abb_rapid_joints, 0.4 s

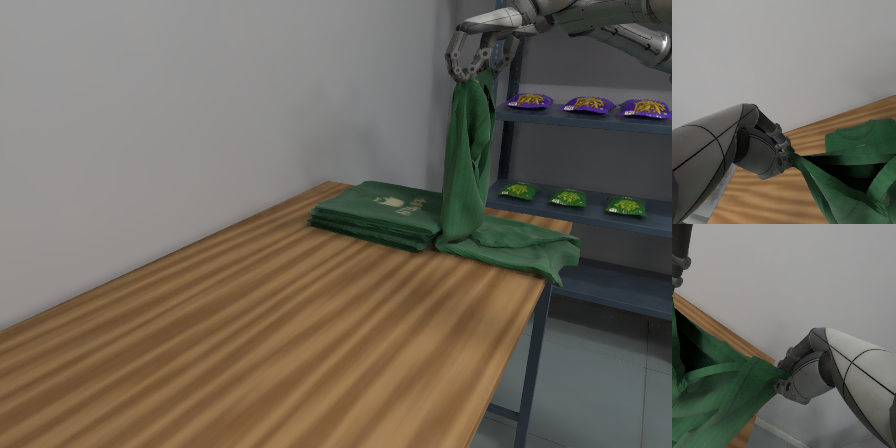R joints 86 40 -53 69 49 -72 46, 888 -180 363, 26 0 -97, 97 0 26, 0, tips 17 44 134, 25 61 136, 6 60 136, -11 53 131. L joints 113 19 -102 47 75 -72 81, 884 26 379, 24 11 -97, -87 -41 -26, 0, tips 18 -46 133, 25 -59 135, 7 -59 135, -11 -54 132. Torso joints 656. Base. Camera 538 1096 475, 48 -80 -36, -86 -52 0
T_ROB_R: MoveAbsJ [86.1,39.8,-53.4,69.1,48.9,-71.7,46.1], vmax, fine, tool0;
T_ROB_R: g_MoveTo 0.4;
T_ROB_R: Set_thumb [17.4,43.6,133.9];
T_ROB_R: Set_index [25.3,60.7,135.6];
T_ROB_R: Set_middle [6.1,59.8,136.0];
T_ROB_R: Set_ring [-10.9,53.4,131.1];
T_ROB_L: MoveAbsJ [113.3,18.5,-101.5,46.7,74.8,-72.0,81.1], vmax, fine, tool0;
T_ROB_L: g_MoveTo 0.0;
T_ROB_L: Set_thumb [17.8,-45.7,133.5];
T_ROB_L: Set_index [25.1,-58.7,134.9];
T_ROB_L: Set_middle [6.8,-58.9,134.9];
T_ROB_L: Set_ring [-10.9,-54.2,131.5];
Set_torso [655.6];
Set_base [0.0,0.0,0.0];

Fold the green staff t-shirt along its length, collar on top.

T_ROB_R: MoveAbsJ [86.2,39.6,-53.4,68.6,48.9,-71.5,45.9], vmax, fine, tool0;
T_ROB_R: Set_thumb [18.5,52.4,131.3];
T_ROB_R: Set_index [24.2,54.7,133.5];
T_ROB_R: Set_middle [5.8,55.2,134.0];
T_ROB_L: MoveAbsJ [113.1,18.2,-101.5,46.0,74.9,-71.8,80.6], vmax, fine, tool0;
T_ROB_L: g_MoveTo 0.3;
T_ROB_L: Set_thumb [17.8,-51.6,131.5];
T_ROB_L: Set_index [24.3,-54.6,133.2];
T_ROB_L: Set_middle [6.6,-56.6,133.8];
Set_base [3.4,0.1,0.0];
